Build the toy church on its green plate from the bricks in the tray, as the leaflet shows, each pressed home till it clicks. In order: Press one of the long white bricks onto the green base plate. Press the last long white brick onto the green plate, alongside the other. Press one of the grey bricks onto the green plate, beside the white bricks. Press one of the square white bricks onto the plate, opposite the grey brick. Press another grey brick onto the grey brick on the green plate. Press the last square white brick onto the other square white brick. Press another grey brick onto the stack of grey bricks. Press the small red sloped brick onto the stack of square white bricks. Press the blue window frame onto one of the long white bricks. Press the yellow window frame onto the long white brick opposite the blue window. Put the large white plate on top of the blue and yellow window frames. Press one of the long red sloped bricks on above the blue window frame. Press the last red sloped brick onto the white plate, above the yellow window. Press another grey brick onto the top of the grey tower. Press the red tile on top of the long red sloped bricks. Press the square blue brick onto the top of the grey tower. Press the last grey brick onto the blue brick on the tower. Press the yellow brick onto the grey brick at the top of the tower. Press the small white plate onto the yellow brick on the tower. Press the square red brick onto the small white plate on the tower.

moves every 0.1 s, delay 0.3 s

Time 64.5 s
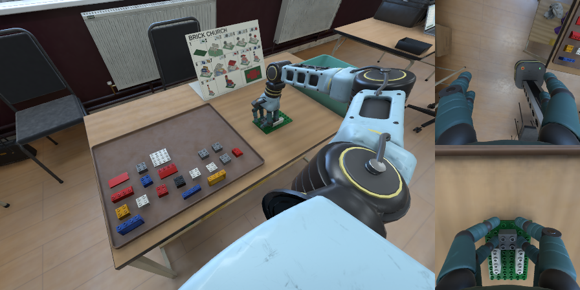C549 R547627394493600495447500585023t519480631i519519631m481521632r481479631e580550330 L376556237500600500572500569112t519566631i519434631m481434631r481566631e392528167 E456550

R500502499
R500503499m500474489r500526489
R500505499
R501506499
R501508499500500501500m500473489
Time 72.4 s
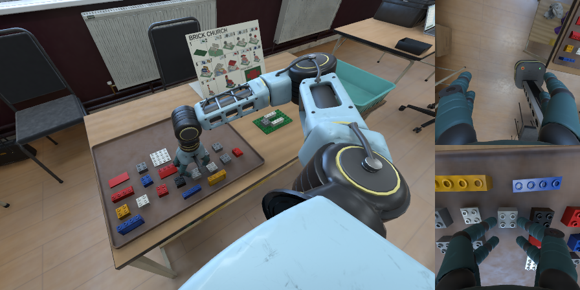C549 R476627336496600507414500449029t519476631i519522630m481522630r481478630e551549344 L377556237500600500572500569112t519566631i519434631m481434631r481566631e393527166 E456550

hold
hold
Rt500506500i500495500m500495500r500505500
hold
Rt500506500m500494500r500505500
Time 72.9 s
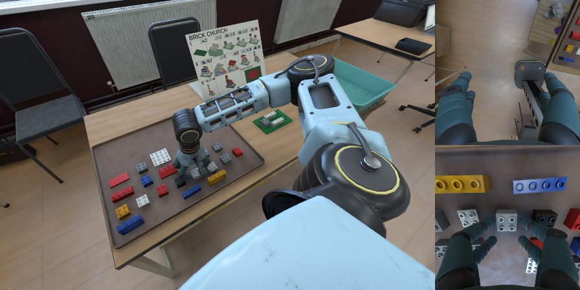C549 R476628336496600507414500449038t519473631i519527631m481527631r481473631e551550344 L377556237500600500572500569112t519566631i519434631m481434631r481566631e393527166 E456550

Rt500504500i500495500m500495500r500505500
Rt500506498i500491498m500492498r500508498
Rt500515494i500477491m500479491r500522491
R501496500t500521490i500468485m500472485r500528485e499494501
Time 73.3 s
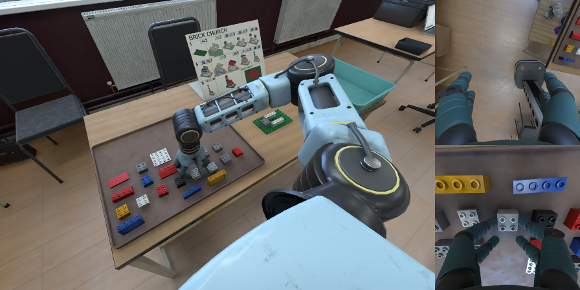C549 R476628336496600507414500449029t519478632i519524631m481522631r481478631e551550344 L377556237500600500572500569112t519566631i519434631m481434631r481566631e393527166 E456550

R501489500t500517493i500474489m500482491r500518491e500492500
R500482500t499513495i500478491m500496498r500504498e502492500
R501476500t499510497i500481493m500499500r500501500
R501478499t500509497i500483494m500500501r500500501
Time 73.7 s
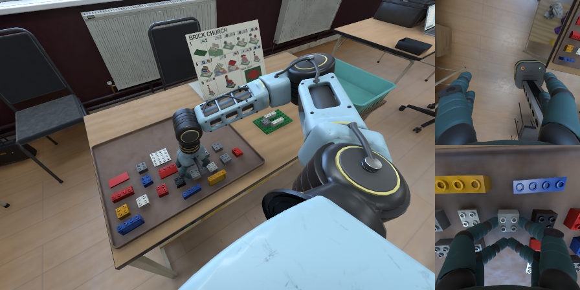C549 R476627336496600507414500449025t519481630i519522631m481506625r481495625e551549344 L377556237500600500572500569112t519566631i519434631m481434631r481566631e393527166 E456550

R501485499m500500501r500499501
Rt500508498i500485495m500501501
Rm500501500r500499500
Rt500507498i500486495m500502500r500498500
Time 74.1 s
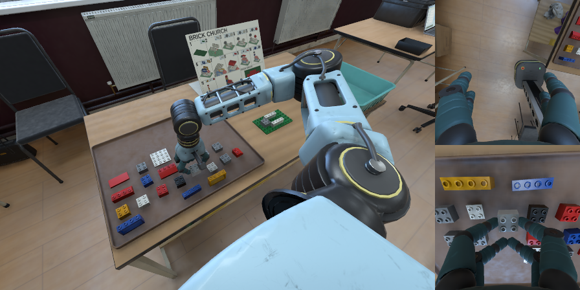C549 R476621336495600507414500449026t519480630i519522631m481507626r481493626e552547344 L377556237500600500572500569112t519566631i519434631m481434631r481566631e393527166 E456550

Ri500487496r500497501
R502499500t500510497i500483494m500498499r500502499
R507497504t500520492i500469485m500484491r500516491
R514494510500501500500t500530484i500456472m500471479r500530479
R525493519500505500500t500531483i500455470m500473480r500527480
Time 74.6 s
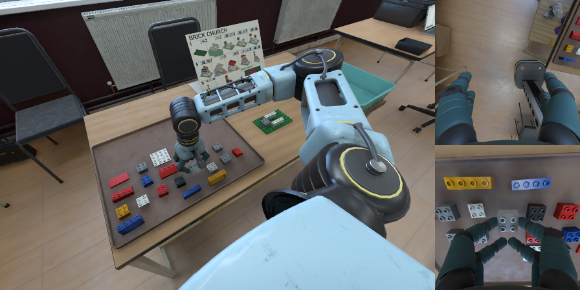C549 R476620336496600507414500449026t519479631i519522631m481509627r481491627e552547344 L377556237500600500572500569112t519566631i519434631m481434631r481566631e393527166 E456550

R535494526500509500500t500532483i500454469m500472479r500528479
R543496531500514500500t500531484
R546497534500519500500
R547497535500522500500
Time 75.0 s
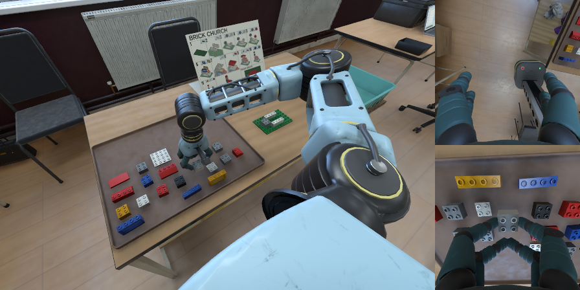C549 R480618339496600507413500451024t519481630i519522631m481505625r481495625e557547343 L377556237500600500572500569112t519566631i519434631m481434631r481566631e393527166 E456550

R547497535500523500500
R547497535500523500500
R547497535500522500500
R547497534500522499500
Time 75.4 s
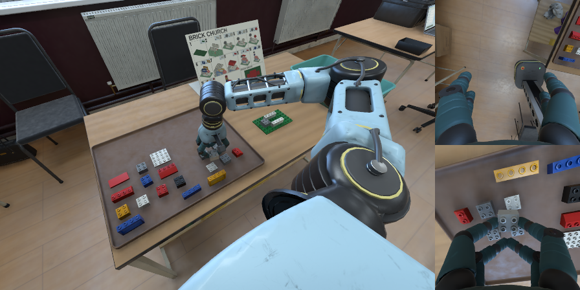C549 R497617352497600508404499472024t519481630i519522631m481505625r481495625e574548335 L376556237500600500572500569112t519566631i519434631m481434631r481566631e393527166 E456550

R547497534500523499500
R546497534501523499500
R546497535501523500500
R546496535501523500500
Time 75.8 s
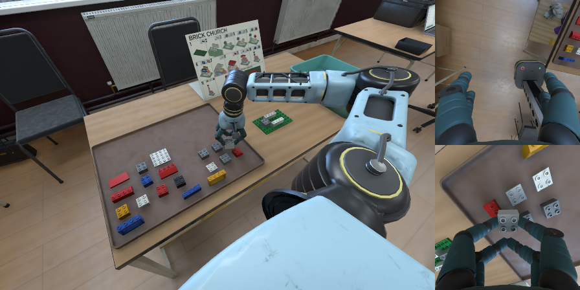C549 R513616364498600508400498498024t519481630i519522631m481505625r481495625e583549328 L376556237500600500572500569112t519566631i519434631m481434631r481566631e393527167 E456550

R547497535501523500500e507503491
R547497534501523500500e505504493
R546497534501522500500i499453468e503503496
R546496534501522500500e500502500
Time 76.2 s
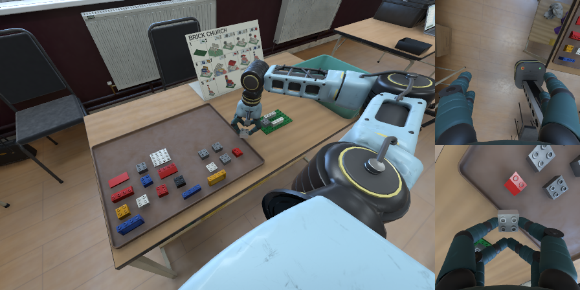C549 R526615375500600508402498522024t519481630i519522631m481505625r481495625e587549324 L376556237500600500572500569112t519566631i519434631m481434631r481566631e393527167 E456550

R546496535501523500500
R546496535501523500500
R546497535501523500500
R546498535501523499500
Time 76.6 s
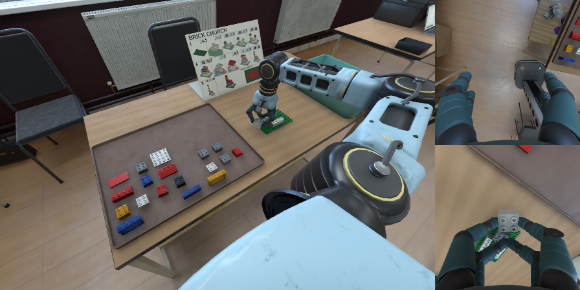C549 R542614387501600508412498547024t519481630i519522631m481505625r481495625e588550323 L376556237500600500572500569112t519566631i519434631m481434631r481566631e393527166 E456550

R546500534501522499500
R544505533501521499500
R541512531501518499500
R533521525501513499500
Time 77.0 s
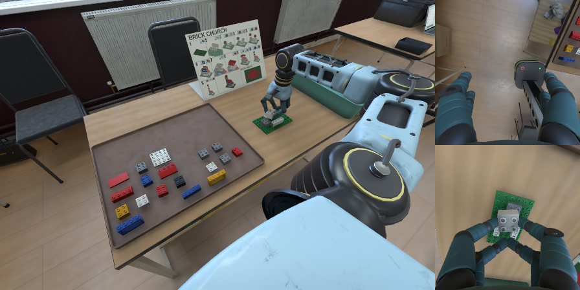C549 R558613399503600507428497569024t519481630i519522631m481505625r481495625e586550325 L376556237500600500572500569112t519566631i519434631m481434631r481566631e392527166 E456550

R523526518
R513526510502503499500
R506521505
R502513501
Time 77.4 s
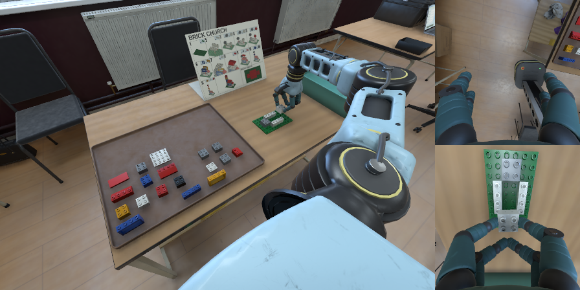C549 R573617409504600505445498583024t519481630i519522631m481505625r481495625e578549331 L376556237500600500572500569112t519566631i519434631m481434631r481566631e392527166 E456550

hold
hold
hold
hold
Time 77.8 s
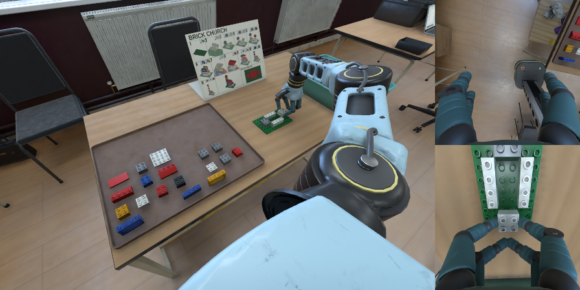C549 R576625412505600506447498585024t519481630i519522631m481505625r481495625e574551335 L376556237500600500572500569112t519566631i519434631m481434631r481566631e393527166 E456550

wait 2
R499498498
hold
Rt500530485i499453467
R499499499
hold
